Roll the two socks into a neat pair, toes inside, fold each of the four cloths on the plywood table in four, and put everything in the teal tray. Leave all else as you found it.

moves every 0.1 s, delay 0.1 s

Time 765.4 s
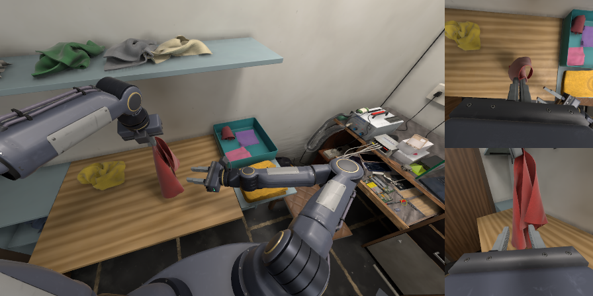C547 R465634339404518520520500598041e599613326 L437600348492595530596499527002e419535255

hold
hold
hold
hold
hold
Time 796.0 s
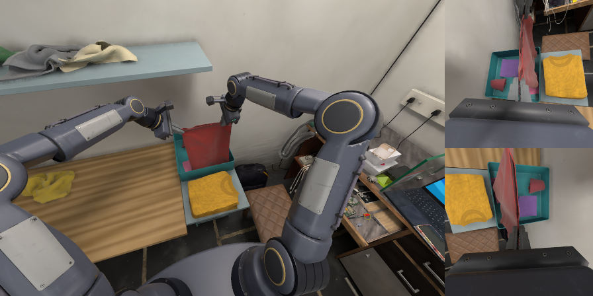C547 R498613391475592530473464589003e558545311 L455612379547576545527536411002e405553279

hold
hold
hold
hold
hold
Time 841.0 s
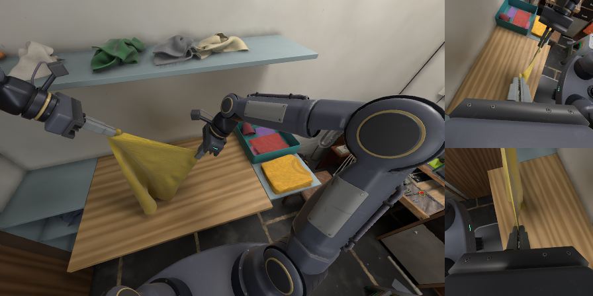C547 R476609343446584493486500599002e558535292 L422574333550580533556500417002e407538238

R507463506503493485500 L496501492501511498500
R507459506503493485500 L496501493501511498500
R506456505503494485500 L497500493501511498500
R504452504504494485500 L497501492501511498500
R503460502503495487500 L497501493501509498500
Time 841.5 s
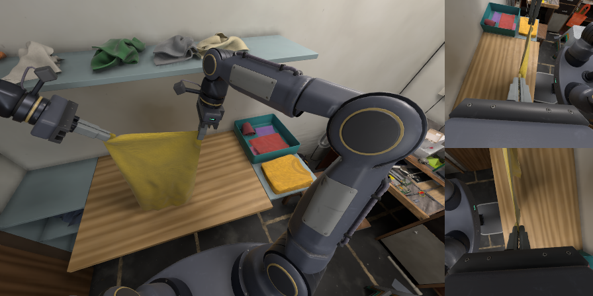C547 R480586347474596494474499597002e549535295 L419575330559577523536500407002e401541241

R502478500 L499500495500505499500
R502494500500499498500 L500499498
L501499499
hold
hold
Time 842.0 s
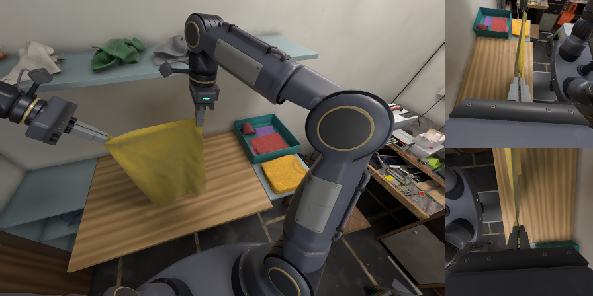C547 R480578348484599495470500596002e545535297 L419575328562576519530500405002e400542241

hold
hold
hold
hold
hold
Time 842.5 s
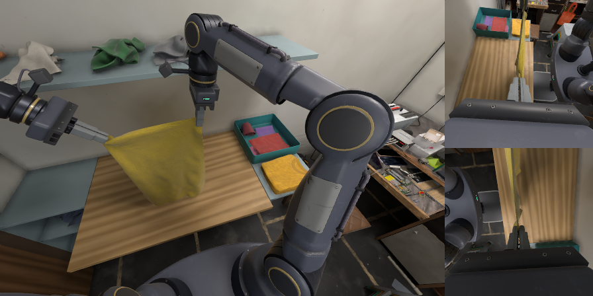C547 R480578348484599495470500596002e545535297 L419575328562576519530500405002e400542241

hold
hold
hold
hold
hold
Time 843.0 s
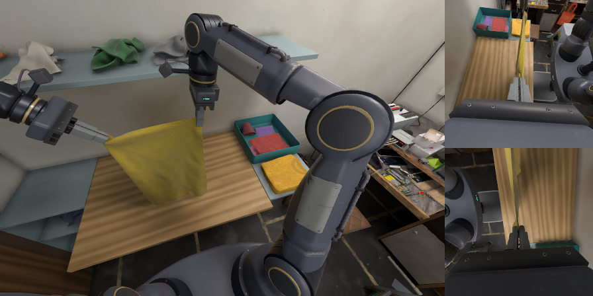C547 R480578348484599495470500596002e545535297 L419575328562576519530500405002e400542241

hold
hold
hold
hold
hold
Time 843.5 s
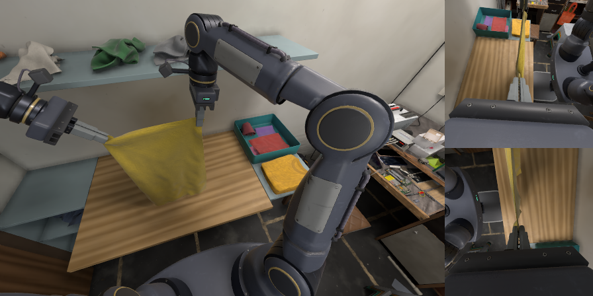C547 R480578348484599495470500596002e545535297 L419575328562576519530500405002e400542241

hold
hold
hold
hold
hold
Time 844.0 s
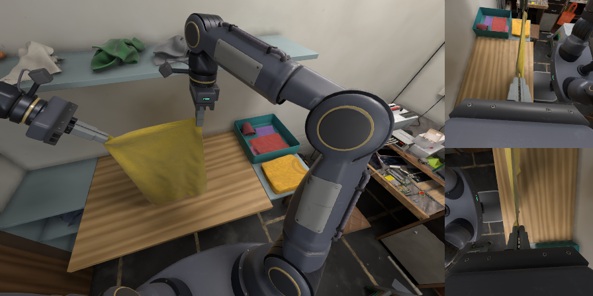C547 R480578348484599495470500596002e545535297 L419575328562576519530500405002e400542241

hold
hold
hold
hold
hold
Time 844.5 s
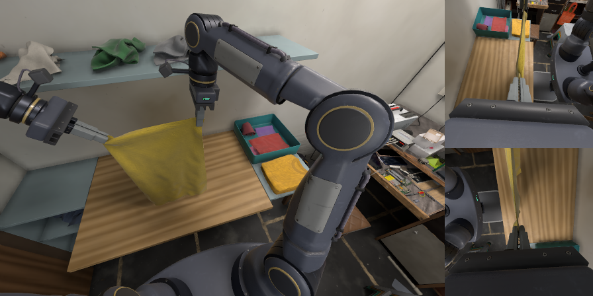C547 R480578348484599495470500596002e545535297 L419575328562576519530500405002e400542241

hold
hold
hold
hold
hold
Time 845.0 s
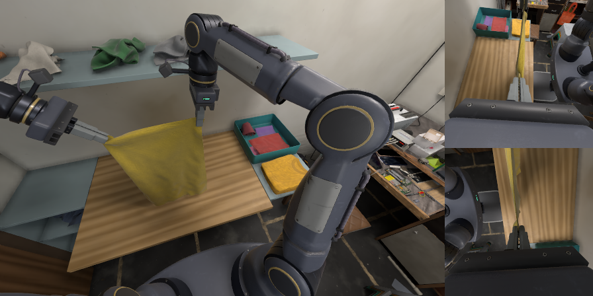C547 R480578348484599495470500596002e545535297 L419575328562576519530500405002e400542241

hold
hold
hold
hold
hold
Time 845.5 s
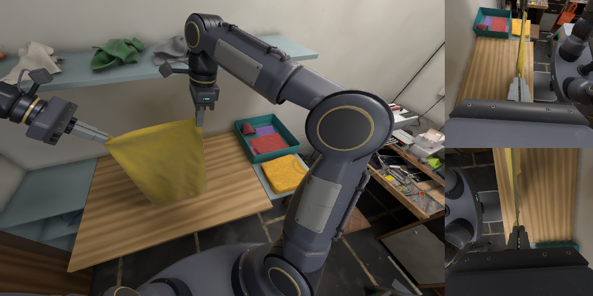C547 R480578348484599495470500596002e545535297 L419575328562576519530500405002e400542241

hold
R502500497 L501500497496495501500
R503501495499500501500 L502500496491490500500
R503501493498500502500 L502500495489488500500
R503501493 L502500495489487500500
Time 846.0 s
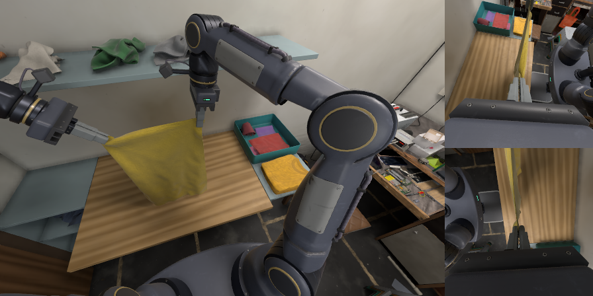C547 R480578347483598494471501596002e545535297 L419576328561577519538492408002e401542241

R503501494498499502500 L503500495489487500500
R503501494 L503500495489488499500
R502500494498500501500 L503500496489488499500
R502499494498500501500 L502500496489488499500
R502500494498500502500 L502500495489488499500
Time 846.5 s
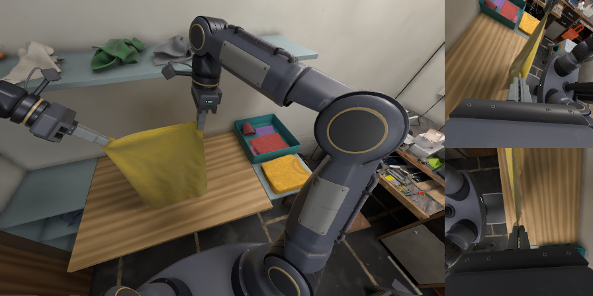C547 R481578344481598491470503595002e548535295 L420576326558580516559472424002e403540240

R502500494 L502500495489488499500
R502500493498500501500 L503500495489488500500
R502500493498500501500 L502501495490488500500
R502500494498500502500 L502501495490487500500
R502500494 L502500494490487500500
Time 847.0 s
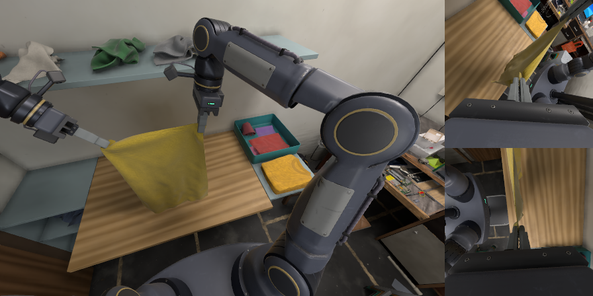C547 R482579341479597488470505595002e549535294 L421577324556582513572460444002e405539240

R503500494498500501500 L502500494490487500500
R502500494498500501500 L501500495490487500500
R502500494498500501500 L501501495490487500500
R502500494 L501501494490487500500
R503500493498500501500 L501500494490487500500
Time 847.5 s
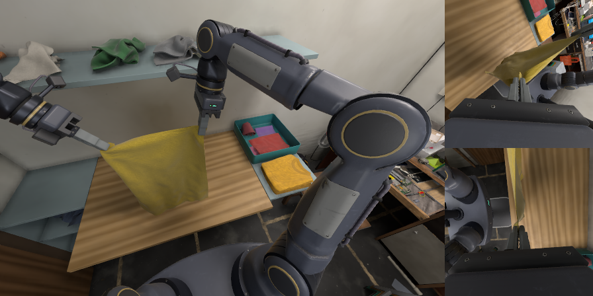C547 R482579339477596485470508595002e551534293 L421577321553584511582452471002e406538239

R502500493 L501500494489486501500
R502500494498500501500 L502500494489487501500
R502500494498500501500 L502501494490487500500
R503500494498500501500 L501501495490487500500
R502500494 L501500494490487500500
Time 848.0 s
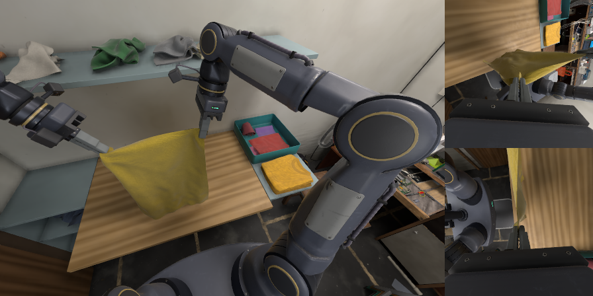C547 R483579335475595481470511595002e553534291 L422578319550586507586449504002e408538238

R502500494499500501500 L501500494490487500500
R502500494498500501500 L501500494490487500500
R502500494498500501500 L501501494490486501500
R502500494498500501500 L502501494491486501500
R502499493 L502500494491486501500
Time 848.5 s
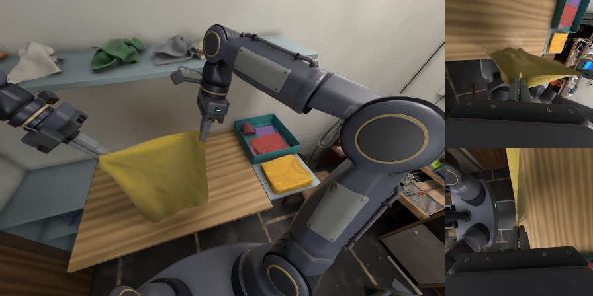C547 R484580333474594479470513595002e554534290 L422579316549587504582453532002e409537238

R502500494498500501500 L501500494491486502500
R502500494498500501500 L501500494491486502500
R502500494498500501500 L502500493491486501500
R502500494 L502500493491486501500
R502500494498501501500 L501500493491486501500
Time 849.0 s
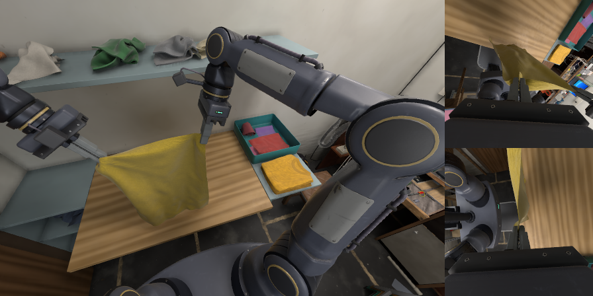C547 R484580330472593476470515594002e556534289 L422579314546589501571462559002e410536237

R502500494 L501500493491486501500
R502500494498500501500 L501500493490486501500
R502500493 L502500493490486502500
R502500494498500501500 L501501494491486502500
R502500494498500501500 L501500493491486501500
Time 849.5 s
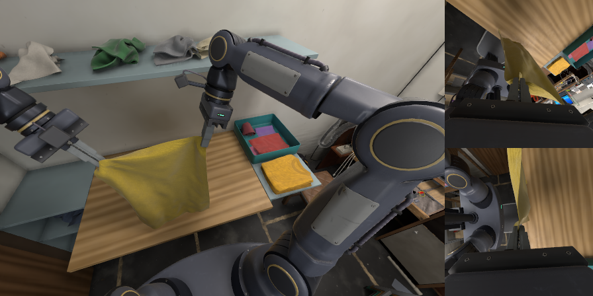C547 R485580328471592474470518594002e557534288 L423579311544590497553476581002e411536236

R502500494498500501500 L501500493492487501500
L501500496495492501500
R501499498 L501500498
hold
L501499499
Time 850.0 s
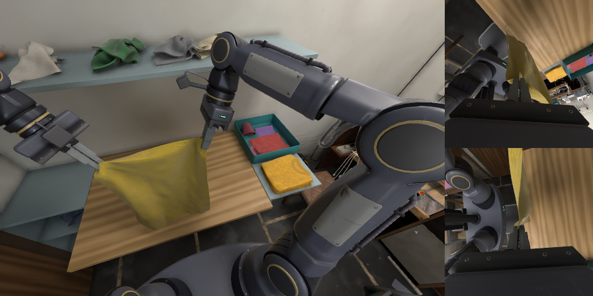C547 R486580326470591472470519594002e558534287 L423580309544590496541485590002e412536235

hold
hold
hold
hold
hold
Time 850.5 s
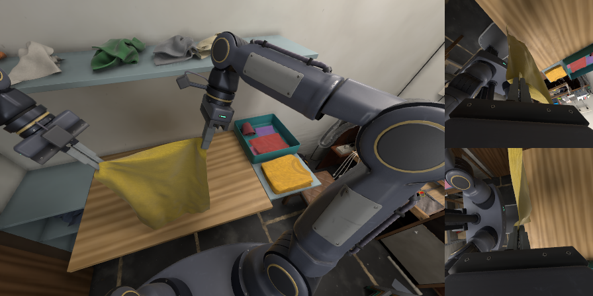C547 R486580326470591472470519594002e558534287 L423580309544590496541484590002e412536235

hold
hold
hold
hold
hold
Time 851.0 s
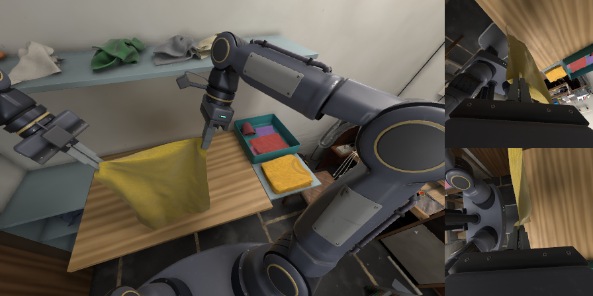C547 R486580326470591472470519594002e558534287 L423580309544590496541484590002e412536235

hold
hold
R503500491496501500500 L503498491495496496500
R506500483492501500500 L505497484491493492500
R507500480491500500500 L506497481490492490500
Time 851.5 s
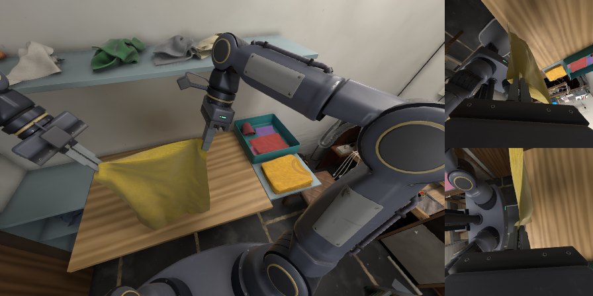C547 R487580323470589467471524593002e559533286 L424579306549587492535488593002e412535234

R507500480490500499500 L506499481490492490500
R506502481490501499500 L506501481489492492500
R507504480491501500500 L507503481489492493500
R506505481492501500500 L507506482489492493500
R506508484492501500500 L506509484490493494500
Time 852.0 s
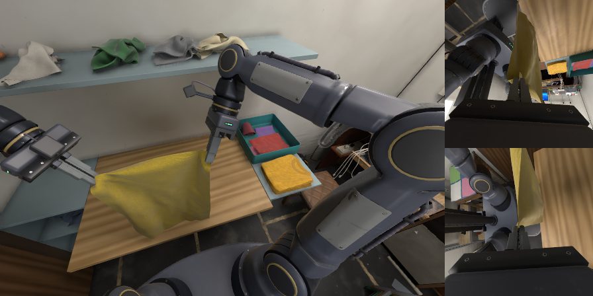C547 R490582314470584454472538588002e561533284 L427580297562577486522501598002e414535231

R505515488495500499500 L504516488493496498500
R504522491498499498500 L503523491497500502500
R504529493500499498500 L503530493499502504500
R503534495501499498500 L502533494499502504500
R503534496502499498500 L501534495499502505500
